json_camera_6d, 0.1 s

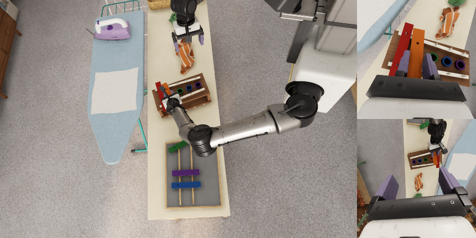R 43 -311 1078, 14 59 80, -96 28 -4, 94. L -52 -132 1456, -22 -49 84, 91 -41 -1, 31. Base. Camera 1483, -17 -36 -92
{"right": {"position": [0.043, -0.311, 1.078], "rotation": [0.245, 0.758, -0.605, -0.960, 0.278, -0.040], "gripper": 0.094}, "left": {"position": [-0.052, -0.132, 1.456], "rotation": [-0.350, -0.768, -0.536, 0.911, -0.412, -0.006], "gripper": 0.031}, "base": [0.000, 0.000, 0.000]}

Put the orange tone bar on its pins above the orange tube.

{"right": {"position": [0.043, -0.311, 1.078], "rotation": [0.244, 0.758, -0.605, -0.960, 0.278, -0.040], "gripper": 0.094}, "left": {"position": [-0.054, -0.167, 1.479], "rotation": [-0.305, -0.786, -0.537, 0.941, -0.337, -0.040], "gripper": 0.020}, "base": [0.000, 0.000, 0.000]}
